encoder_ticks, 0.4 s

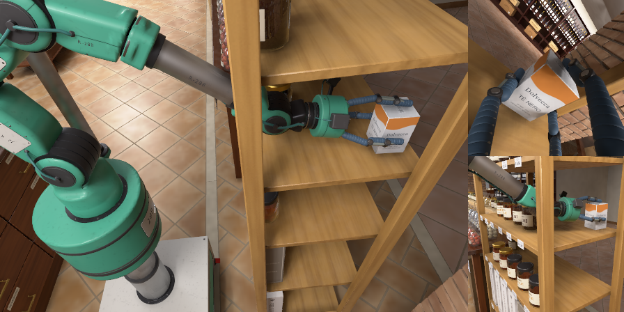R joints 4 -26 79 74 -1 -27 91, 882 -64 76, 98 -7 -16, 16 -1 99, 87. Torso joints 215. Camera 501 -580 556, -2 69 -72, 99 -7 -9
2098,1756,2943,2887,2042,1735,3079,87,215

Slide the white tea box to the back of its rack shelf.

2097,1758,2945,2886,2045,1730,3075,110,215
